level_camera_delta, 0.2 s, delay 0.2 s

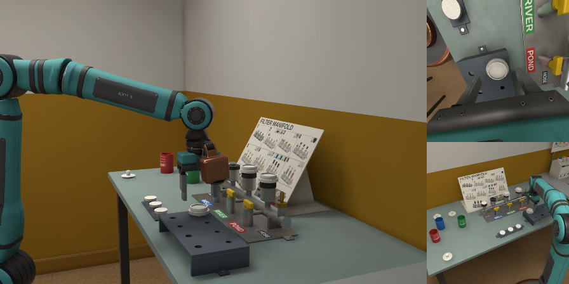R -40 335 1150, 0 100 0, 93 0 36, 76. Camera 439, 0 16 99, 100 0 0

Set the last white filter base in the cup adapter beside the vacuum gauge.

R499507499499500500500
